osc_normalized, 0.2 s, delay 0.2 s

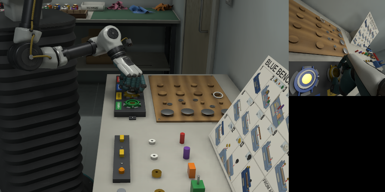R 236 -377 26, -9 -6 -99, 39 -92 2, 19, tips 17 23 107, 17 70 108, 6 44 69, -10 42 61, -21 40 55. Base. Camera -411 -1452 551, 50 77 -39, 84 -54 2

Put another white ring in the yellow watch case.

[-0.004, 0.000, 0.000, 0.000, 0.000, 0.000, 0.67, 0.000, 0.000, 0.000, 0.000, 0.000, 0.000, 0.000, 0.000, 0.000, 0.000, 0.000, 0.000, 0.000, 0.000, 0.000, 0.000, 0.000, 0.000]
